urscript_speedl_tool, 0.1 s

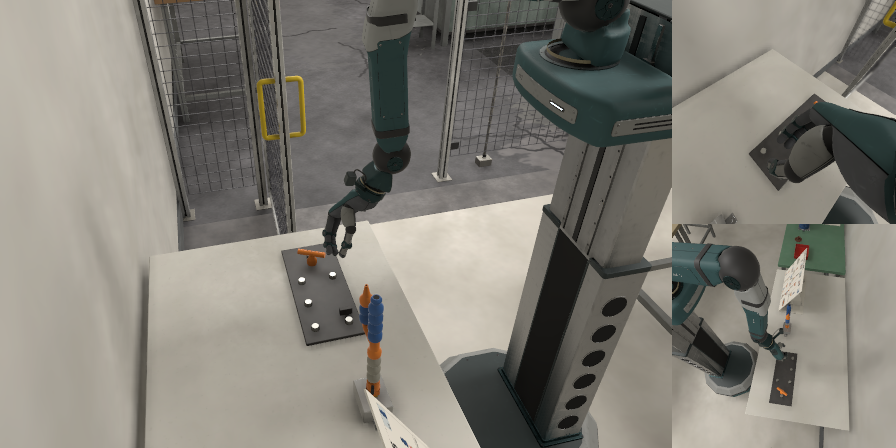R -9 767 917, -17 78 -60, -55 43 71, 28, tips 16 27 123, 21 69 124, 4 70 124. Camera 1740, -1 60 80, 100 2 0

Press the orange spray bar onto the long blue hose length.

speedl(in_tool([-0.044, 0.196, -0.005, -0.03, -0.08, 0.69]), a=5)
rq_move(164)
set_thumb([0.000, 0.000, 0.000])
set_index([0.000, 0.000, 0.000])
set_middle([0.000, 0.000, 0.000])
